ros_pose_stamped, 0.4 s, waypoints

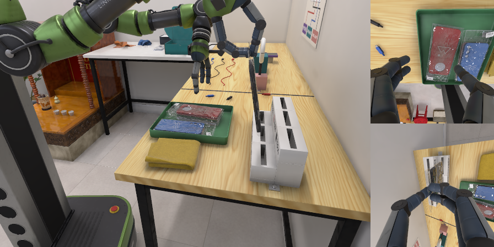R 681 -211 1095, 43 -9 -90, -88 19 -44, 0, tips 0 -9 145, 12 2 139, -12 2 139. L 593 94 923, 2 0 -100, -32 -95 -1, 87, tips 0 53 145, 12 -52 147, -12 -52 147. Base. Camera 568 -723 1203, -4 88 -47, 100 2 -4
right_pose: {position: {x: 0.6805, y: -0.2113, z: 1.0951}, orientation: {x: -0.611, y: 0.758, z: -0.177, w: 0.144}}
right_gripper: {position: 0.0000}
right_thumb: {thumb_x: 0.0000, thumb_y: -0.0094, thumb_z: 0.1449}
right_index: {index_x: 0.0115, index_y: 0.0016, index_z: 0.1390}
right_middle: {middle_x: -0.0115, middle_y: 0.0016, middle_z: 0.1391}
left_pose: {position: {x: 0.5931, y: 0.0941, z: 0.9234}, orientation: {x: -0.987, y: 0.162, z: -0.008, w: 0.003}}
left_gripper: {position: 0.0875}
left_thumb: {thumb_x: 0.0000, thumb_y: 0.0529, thumb_z: 0.1452}
left_index: {index_x: 0.0115, index_y: -0.0517, index_z: 0.1468}
left_middle: {middle_x: -0.0115, middle_y: -0.0517, middle_z: 0.1467}
base: {forward: 0.0000, left: 0.0000, turn_left: 0.000}

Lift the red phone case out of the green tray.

right_pose: {position: {x: 0.7644, y: -0.2370, z: 1.1076}, orientation: {x: -0.613, y: 0.772, z: -0.131, w: 0.103}}
right_gripper: {position: 0.0006}
right_thumb: {thumb_x: 0.0000, thumb_y: 0.0127, thumb_z: 0.1326}
right_index: {index_x: 0.0115, index_y: -0.0103, index_z: 0.1318}
right_middle: {middle_x: -0.0115, middle_y: -0.0112, middle_z: 0.1316}
left_pose: {position: {x: 0.5856, y: 0.0641, z: 0.9244}, orientation: {x: -0.986, y: 0.167, z: -0.001, w: 0.001}}
left_gripper: {position: 0.0876}
left_thumb: {thumb_x: 0.0000, thumb_y: 0.0531, thumb_z: 0.1452}
left_index: {index_x: 0.0115, index_y: -0.0520, index_z: 0.1469}
left_middle: {middle_x: -0.0115, middle_y: -0.0521, middle_z: 0.1467}
base: {forward: 0.0001, left: 0.0000, turn_left: 0.000}
